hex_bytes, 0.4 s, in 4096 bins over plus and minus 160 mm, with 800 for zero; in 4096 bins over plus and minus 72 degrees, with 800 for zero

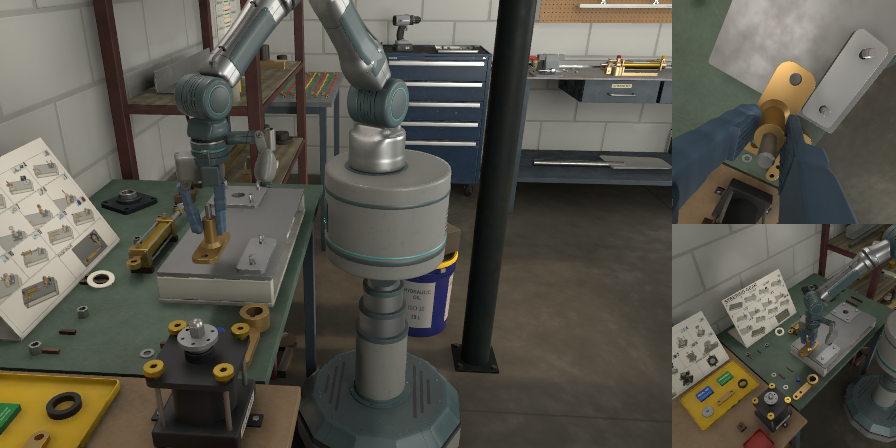R -230 449 982, 0 100 0, 99 0 17, 25. Base. Camera 1441, 0 41 91, 100 0 0

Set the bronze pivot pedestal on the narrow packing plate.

83688E801800800800FFF800800800
